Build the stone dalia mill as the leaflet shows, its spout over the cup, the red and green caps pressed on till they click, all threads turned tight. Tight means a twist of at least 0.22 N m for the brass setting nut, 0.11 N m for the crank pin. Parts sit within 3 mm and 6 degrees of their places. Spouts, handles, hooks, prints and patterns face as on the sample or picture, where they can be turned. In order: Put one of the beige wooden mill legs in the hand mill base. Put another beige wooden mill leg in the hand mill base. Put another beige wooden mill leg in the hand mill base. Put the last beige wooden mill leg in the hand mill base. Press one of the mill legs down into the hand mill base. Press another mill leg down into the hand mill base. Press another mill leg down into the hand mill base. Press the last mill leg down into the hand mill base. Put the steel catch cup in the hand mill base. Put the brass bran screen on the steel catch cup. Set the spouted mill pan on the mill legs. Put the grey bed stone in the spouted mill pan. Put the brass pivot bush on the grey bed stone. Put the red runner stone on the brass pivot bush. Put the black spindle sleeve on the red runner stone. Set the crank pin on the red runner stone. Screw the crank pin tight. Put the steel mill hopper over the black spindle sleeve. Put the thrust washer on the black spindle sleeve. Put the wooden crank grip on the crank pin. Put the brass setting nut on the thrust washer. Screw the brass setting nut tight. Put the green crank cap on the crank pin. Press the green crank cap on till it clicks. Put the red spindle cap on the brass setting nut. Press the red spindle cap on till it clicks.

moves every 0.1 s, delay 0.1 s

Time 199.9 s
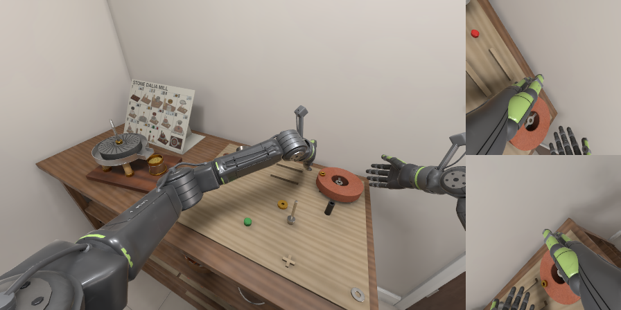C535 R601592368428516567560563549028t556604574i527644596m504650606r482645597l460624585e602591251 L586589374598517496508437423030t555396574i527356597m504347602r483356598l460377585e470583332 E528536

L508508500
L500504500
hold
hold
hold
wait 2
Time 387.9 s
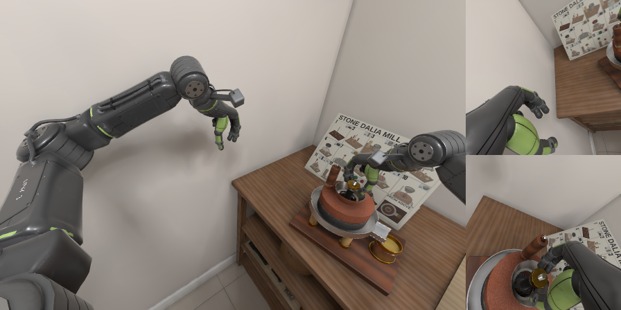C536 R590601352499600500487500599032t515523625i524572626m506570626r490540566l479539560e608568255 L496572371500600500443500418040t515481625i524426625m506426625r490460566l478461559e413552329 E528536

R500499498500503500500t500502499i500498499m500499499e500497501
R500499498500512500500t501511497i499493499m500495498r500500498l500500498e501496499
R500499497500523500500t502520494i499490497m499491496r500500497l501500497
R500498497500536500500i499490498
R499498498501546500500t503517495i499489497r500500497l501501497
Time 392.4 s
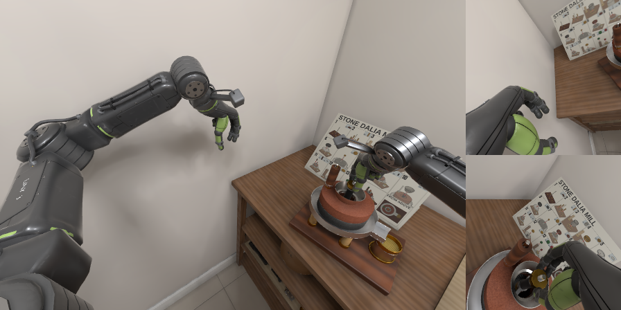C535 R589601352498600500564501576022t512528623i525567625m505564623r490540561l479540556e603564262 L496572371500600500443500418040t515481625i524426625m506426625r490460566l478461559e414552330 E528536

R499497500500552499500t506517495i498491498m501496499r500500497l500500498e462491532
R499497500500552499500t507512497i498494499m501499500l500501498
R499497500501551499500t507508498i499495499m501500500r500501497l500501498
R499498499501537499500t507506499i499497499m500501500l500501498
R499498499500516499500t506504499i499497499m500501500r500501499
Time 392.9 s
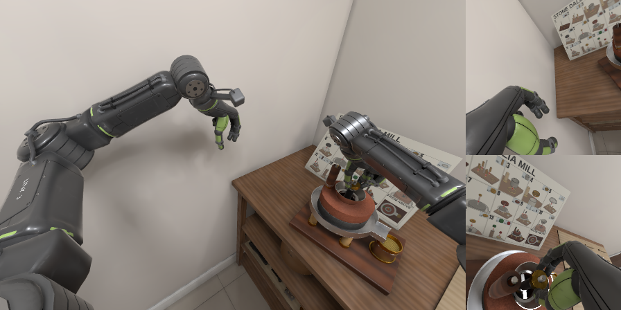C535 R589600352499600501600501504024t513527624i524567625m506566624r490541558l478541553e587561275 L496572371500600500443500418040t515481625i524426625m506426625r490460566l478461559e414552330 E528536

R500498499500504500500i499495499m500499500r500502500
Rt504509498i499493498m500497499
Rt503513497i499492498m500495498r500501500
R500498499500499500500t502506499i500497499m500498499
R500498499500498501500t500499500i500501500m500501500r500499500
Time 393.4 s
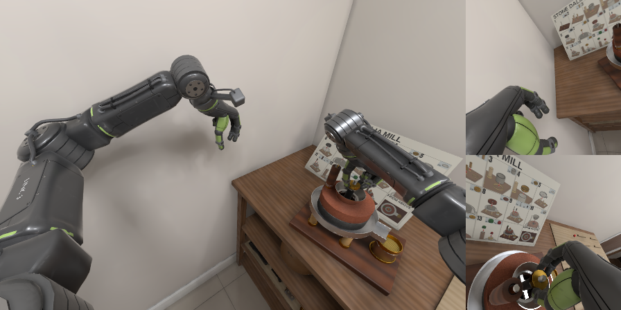C536 R589600352500600501600500496025t515527624i523567625m506566624r490543557l478541552e582560278 L496572371500600500443500418040t515481625i524426625m506426625r490460566l478461559e414552329 E528536

R500498499500491501500t500497500i500503500m500504500
R500498499500480500500t500495500i500505500m500506500
R501499498499467500500i500505500e531502482
R502499498499456500500
R503499498500450501500t500498500r500499502l500500501
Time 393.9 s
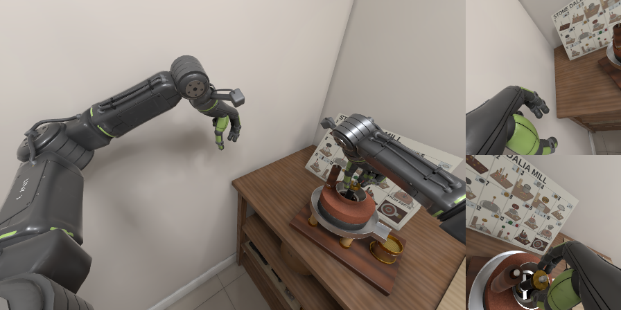C536 R589600352500600500594500533036t514522624i524573625m506572624r490542557l478541552e590561273 L496572371500600500443500418040t515481625i524426625m506426625r490460566l478461559e414552329 E528536

R502499498500449501500m500501501r500500503l500499504
R501499498500448500500r500499504l500499503e529503473
R501499499500448500500t501499501m500501501l501497504
R501499500500450501500r500500502l501498503
R501499500500453501500r500500502l501499504e507502492
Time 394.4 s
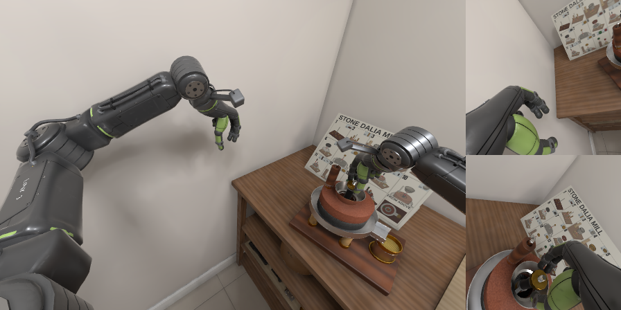C535 R589600352500600499528501596039t515520624i524574625m506574625r490541562l478539556e607564258 L496572371500600500443500418040t515481625i524426625m506426625r490460566l478461559e413552329 E528536

R501499500501463501500r500500502
R501498500501481501500r500500502
Rr500500502
Rr500500502
hold
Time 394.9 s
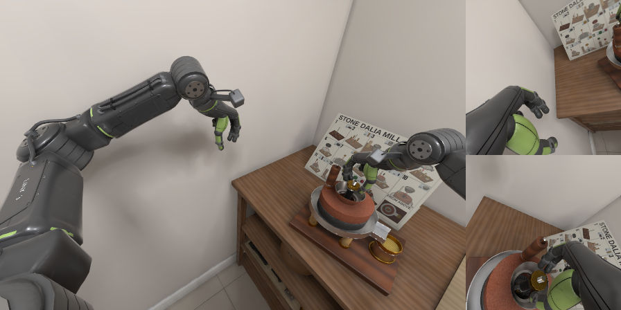C536 R589600353499600499486501599039t515520625i524574625m506574625r490541565l479539559e609565256 L496573371500600500443500418040t515481625i524426625m506426625r490460566l478461559e413552329 E528536

R501499498t500506500i500495500m500495500
R501499498500501500500
R501499498500502500500t500506500i500495500m500495500
R500499498500502500500t500503499i500499500m500499500
R500499498500507500500t501512497i499495499m500495498r500500499l500501499
R500499499500516500500t502520494i499491498m500492497r500500497l501500497
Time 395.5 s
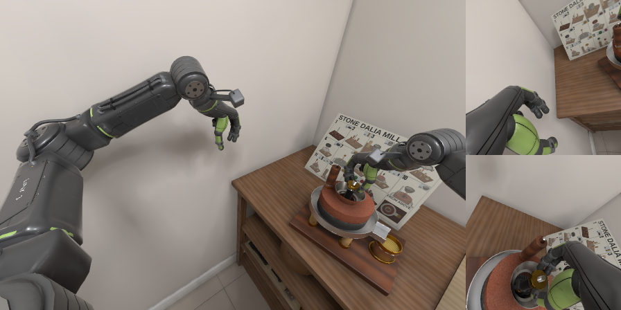C536 R590600352499600499488501599029t515525625i524569625m506569625r490541566l479539559e609565256 L496573371500600500443500418040t515481625i524426625m506426625r490460566l478461559e413552329 E528536

R500498499500526500500t502521493i499490497m500491496
R499498499501534500500t503520494m500494498r500500497l501500497
R499498499501539499500i499490497r500500497l501500497e491493511
R499497499500540499500t504518495i499491498
R499497500500533500500t504517495r500500497l500500498
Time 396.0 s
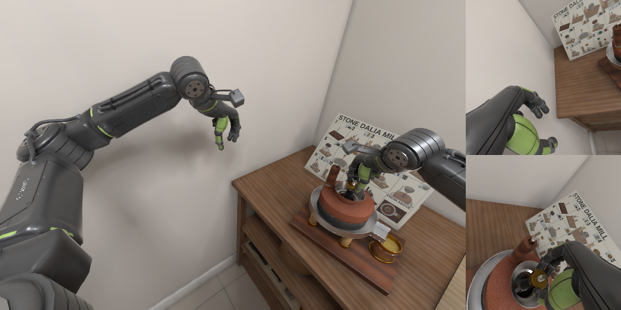C535 R589601352499600499536501593023t513528624i524568625m506565624r490541562l479539556e608563258 L496572371500600500443500418040t515481625i524426625m506426625r490460566l478461559e413552330 E528536

R499497500501517500500t504515496i498492498m499496499l500500498
Rt505514497i499494499r499501497
Rt506512498i499495499m500498500l500501498
Rt506510498i499495499
R499498499500510500500t506518495i499492498m500495498r500501499l500501500
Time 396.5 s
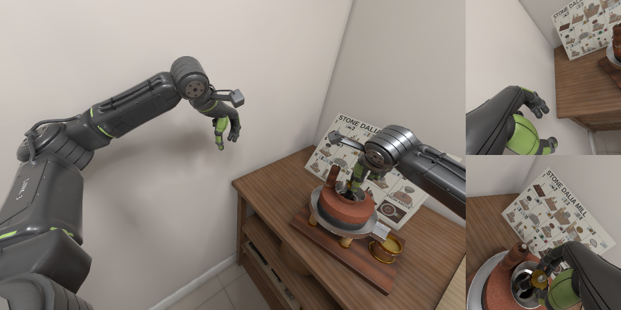C535 R589601352499600500562501578024t513527624i524568625m506566624r490541558l479540552e604562262 L496573371500600500443500418040t515481625i524426625m506426625r490460566l478461559e413552329 E528536

R498498499501531500500t506529489i498486496m500489496l500501500e480494519
R497498499501538499500t507535485i498482494m499486494r500501499
R498497500501523499500r500501499l500501499
Rt508535485i497480494m499485494
Rt509535485
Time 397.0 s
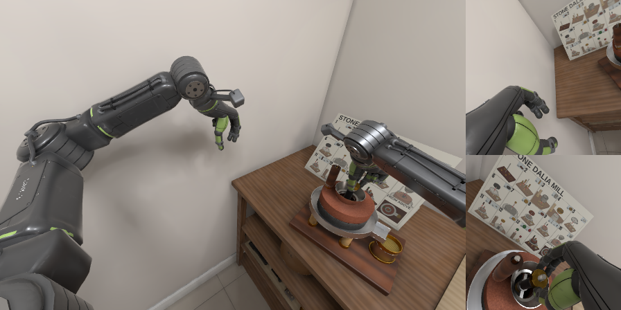C536 R589601352500600500588500548022t512529624i525567625m505565624r490542557l478541551e597560268 L496573371500600500443500418040t515481625i524426625m506426625r490460566l478461559e414552329 E528536

hold
R499497500500510500500
R498498500500531500500
R498498499500538500500
R498497499500523500500t510535485i497481493
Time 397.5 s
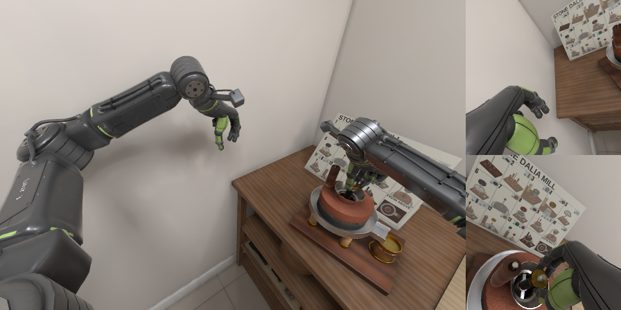C535 R589601352500600500598500522022t512529624i524567626m505564624r490542556l478541551e588560275 L496572371500600500443500418040t515481625i524426625m506426625r490460566l478461559e413552330 E528536

hold
Rt511533486m501486494
hold
Rt506519494i498489497m500492497
R499497500501499500500t499502500i500499500m499499500
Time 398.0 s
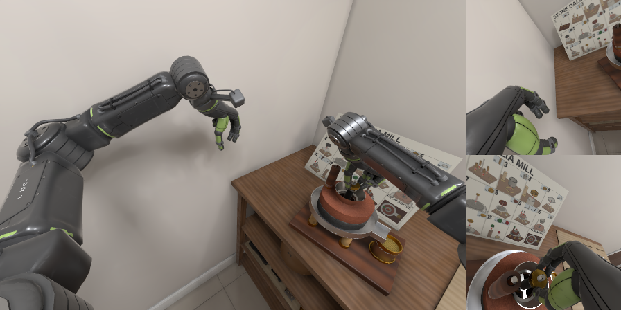C536 R589601352500600500600500509022t514528624i524567626m506564624r490542556l478541551e586560275 L496572371500600500443500418040t515481625i524426625m506426625r490460566l478461559e413552329 E528536

R499497500501494500500t499498500i500502500m499502500
R500498500500484500500t499496500i500504500m499504500
R500498499500472500500t501491500i500508500m500509500r500499502l500499501e525500484
R501499498500461500500t502491500i499508500m500510500l500499503
R502500498499455500500t502495500i500503500m501508500r500498506
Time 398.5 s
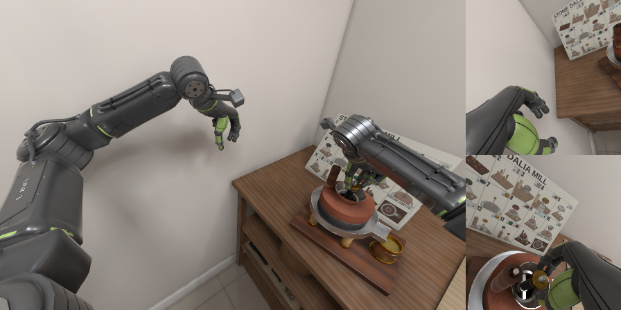C536 R589600352500600501592499539036t513522624i524574626m505572625r490542557l478541552e597560268 L496572371500600500443500418040t515481625i524426625m506426625r490460566l478461559e414552329 E528536

R502500498499453501500m501501500r500499504l501499505
R502500499500453501500t501501500i500498499e526503475
R501499499500453501500r500500502l500500503
R501499499500453500500r500500502l500500502
R501499500500454501500r500500502l500500502
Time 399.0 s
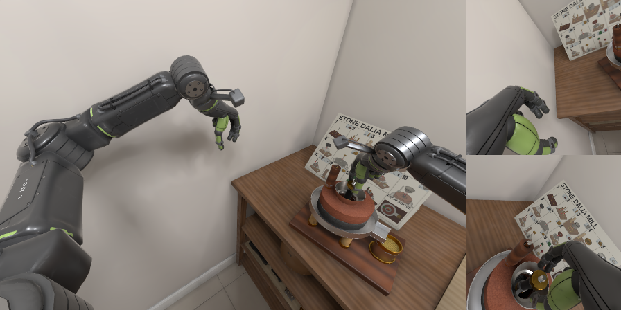C535 R589600352500600499538501592040t515519624i524575625m506575625r490540562l479540557e607562258 L496572371500600500443500418040t515481625i524426625m506426625r490460566l478461559e413552329 E528536

R501499500501462501500r500500502
R501499499501479501500r500500502
Rr500500502l501500501
hold
hold
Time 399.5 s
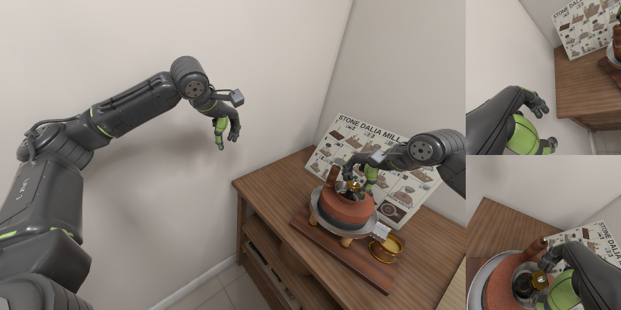C536 R589600352499600500486500599040t515519624i524575625m506575625r490540566l479539559e609564255 L496573371500600500443500418040t515481625i524426625m506426625r490460566l478461559e413552329 E528536

R501499499500501499500t500509500i500492500m500491500
R501499499t500512500i500489500m500488500
R500499499500502500500t500511500i500489500m500488500
R500499498t501503499i500501500m500500499
R500499498500502500500t502516495i499496498m500497497r500500498l500500498
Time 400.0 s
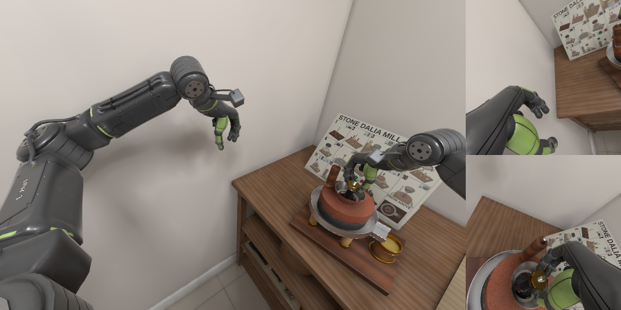C536 R589600352499600500488500599026t514525625i524567626m506565626r490540566l479539560e609564255 L496572371500600500443500418040t515481625i524426625m506426625r490460566l478461559e413552329 E528536

Rt504529489i498489496m500490494r500500497
R500498499501502500500t504534486i498484495m500486494l500500497
R500498499501505500500t505532487r500500497
R499498499500520500500t505533486i497482494m499484494r500500497l501500498
R499498499500534500500l501501498
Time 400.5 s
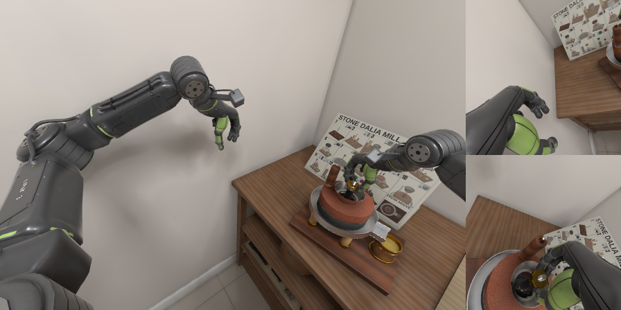C535 R589600352499600500493500600023t514529624i524568625m507566624r490540563l479540557e609564255 L496572371500600500443500418040t515481625i524426625m506426625r490460566l478461559e413552329 E528536

R499498499501526500500r500500497l500501498
R500497499501511500500e498495503
Rt510534486r500500497l500500498
R501498499
R501498499500503500500t511534486r500501498l500501498
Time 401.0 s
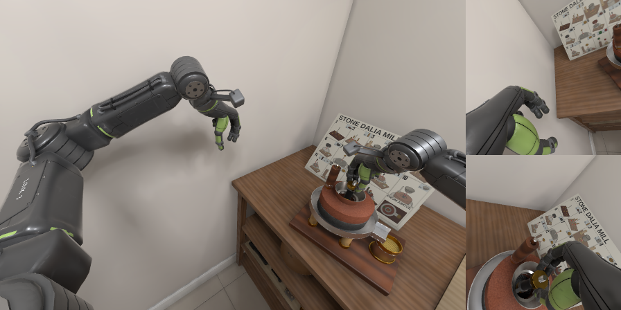C535 R589601352499600500526500597022t511528624i524567625m506566625r491540559l479540554e609562256 L496573371500600500443500418040t515481625i524426625m506426625r490460566l478461559e414552329 E528536

R500498499500521500500
R499498499500539500500
R499497499501531499500r499501499l500501499
R500497499501513499500
Rt512534485r499501499
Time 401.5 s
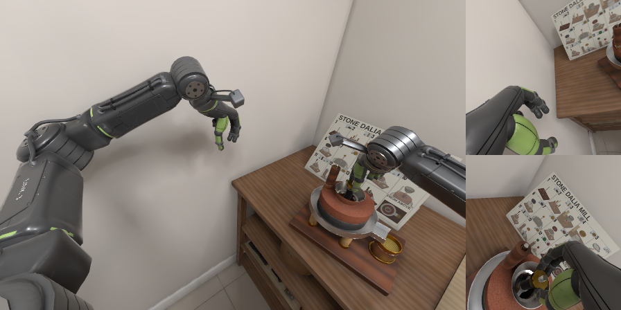C536 R589601352500600500561500580023t511528624i524566625m506566625r490542557l478542552e605562261 L496573371500600500443500418040t515481625i524426625m506426625r490460566l478461559e414552329 E528536

hold
R500498498500503500500
R500498499500521500500
R499498499500539500500e473495524
R499497498501532500500t513535485r500501500
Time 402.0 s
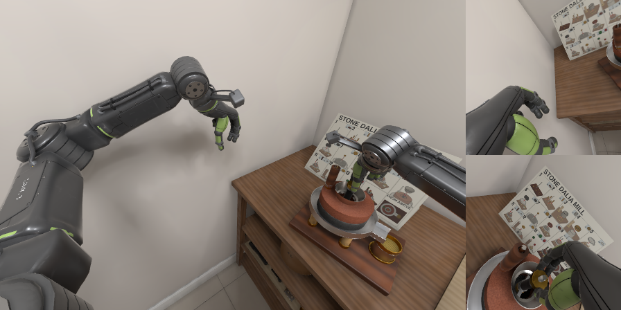C535 R589601352500600500570500571023t511528624i524566625m506566625r490542556l478542551e602561263 L496573371500600500443500418040t515481625i524426625m506426625r490460566l478461559e413552329 E528536

R499497498500515500500
R500497498500504500500
Rt516534485i497483494m499483492
hold
hold
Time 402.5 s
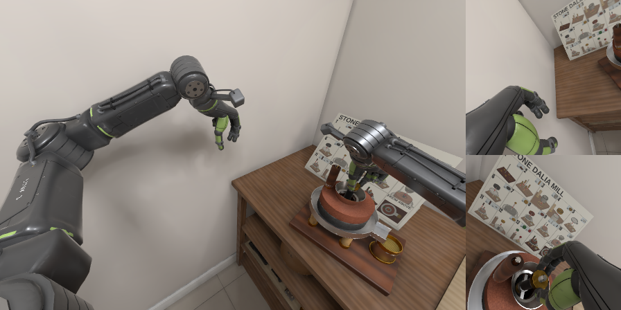C536 R589600352500600501587500549023t511528624i524567625m506566625r490543556l478542551e597560268 L496572371500600500443500418040t515481625i524426625m506426625r490460566l478461559e413552329 E528536

hold
R499497499500523500500
R499497499500542500500t515535485i497482494m500484493
R498498499500533500500
Rt518535484
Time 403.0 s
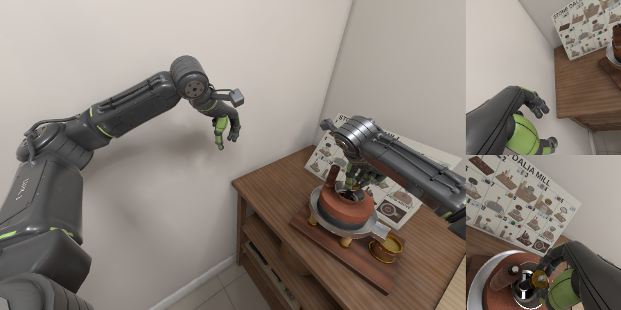C536 R589600352500600500599500516023t510529624i525567625m506566625r490543556l478542551e587560275 L496572371500600500443500418040t515481625i524426625m506426625r490460566l478461559e413552329 E528536

hold
Rt520534484m499482492
Rt514527491i497486496m499486495
Rt506509498i499495499m500495499
R500497498500499500500t500499500i500501500m500501500
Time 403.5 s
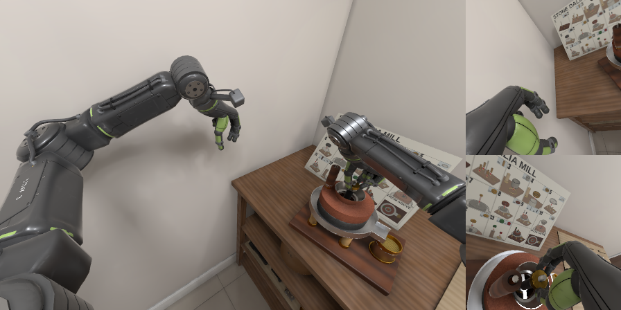C536 R588600352500600500599500512023t509529623i525567625m506567625r490543556l478542551e587560275 L496572371500600500443500418040t515481625i524426625m506426625r490460566l478461559e413552329 E528536

R500498498500489500500t500497500i500503500m500503500e510496495
R500498498500478500500t501495500i500505500m500505500
R501499498500467501500t504490500i499509500m500508500r500499502l500498503
R503500498500458501500t505492501i499507500r500498506l500499503
R503500498500454500500t504496501i499502500m500502500r500499504l500499504
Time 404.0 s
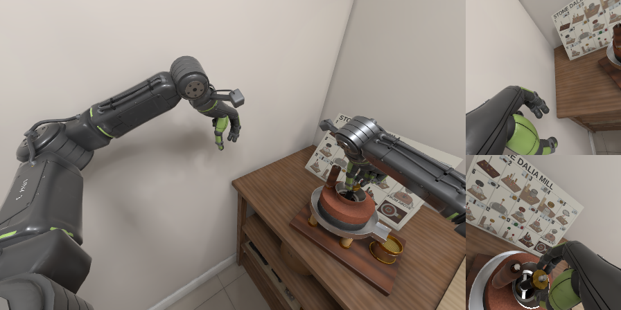C536 R589600352500600500587500549038t511521624i525575625m506575625r490542557l478541553e599560266 L496573371500600500443500418040t515481625i524426625m506426625r490460566l478461559e414552329 E528536

R502500498500453500500t503500501i499498500
R501500499500453500500m500498500r500500502l501498504e522503478
R501499499500454501500
R501499499500454501500r500500502l501499503
R502499499500457501500r500500502
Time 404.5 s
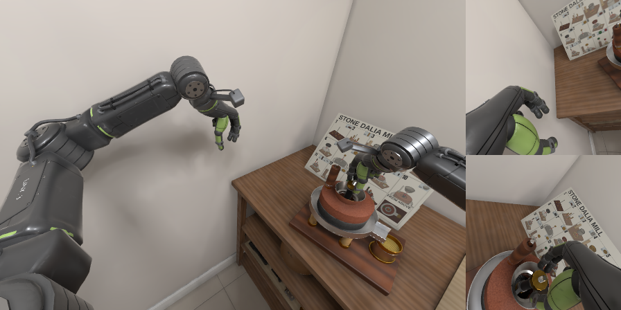C535 R589600352500600500528500596040t514519625i524574625m506575625r490541562l478539558e608562257 L496572371500600500443500418040t515481625i524426625m506426625r490460566l478461559e413552329 E528536

R502500499501472500500r500500502
R500499499501489500500r500500502l500500501
hold
Rr500499501
Rr500499501
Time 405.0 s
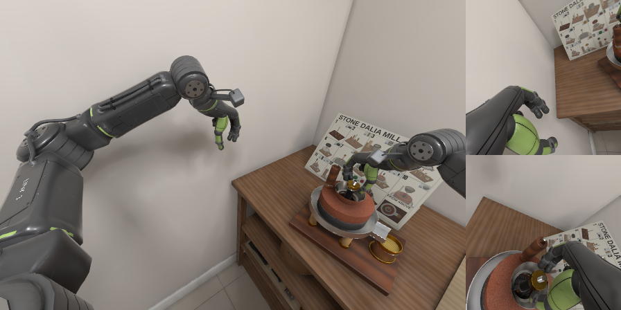C536 R589600352499600500486500599040t515519625i524574625m506575625r490541565l478539560e610564255 L496572371500600500443500418040t515481625i524426625m506426625r490460566l478461559e413552329 E528536

hold
R501500499t500512500i500490500m500489500
R501500499500501500500t500513500i500489500m500488500
R500499498500502500500t500505500i500492500m500492500
R500499498t501509497i499498499m500499498r500500499l501500499
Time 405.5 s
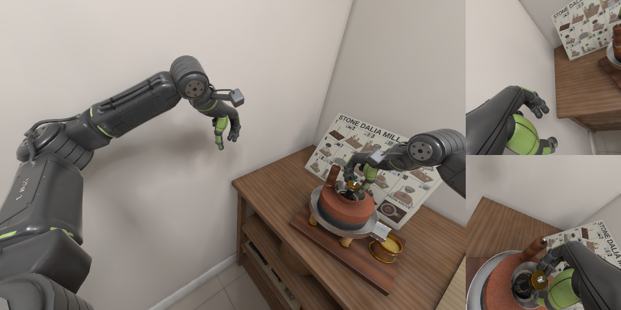C536 R589600352499600500487500599027t514525626i524568626m506567626r490540566l478539560e609564255 L496572371500600500443500418040t515481625i524426625m506426625r490460566l478461559e413552329 E528536

R500499498500501500500t503523492i498492497m500493496r500500497l501500497
R500499498500502500500t505535485i498486495m499487493
R500498499500502500500t505535486i498484495m499486494r500500497
R500498499500502500500t505535485i498482494m499483493r500500497l501500497
R500498499500510500500e498502502
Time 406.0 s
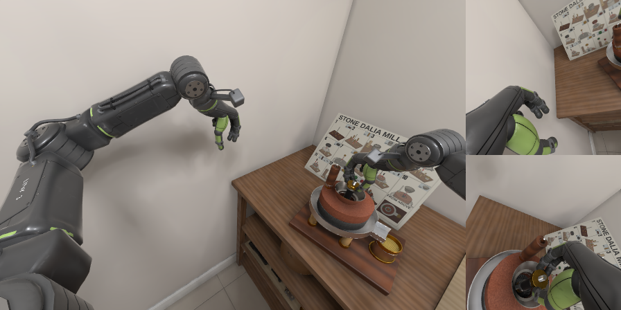C535 R589600352499600500490500600024t515528624i524568625m506567625r490540563l479539557e610564255 L496572371500600500443500418040t515481625i524426625m506426625r490460566l478461559e413552330 E528536

R500498499500528500500i497482494r500500497e496503504
R500498499501533500500t504531488i496483495m500486495r500501497l500500498
R500498499501520500500t508534486i495482494m500485494l500500498
Rt510534486r500501497
R500498499500501500500t512534486i497482494l500501498
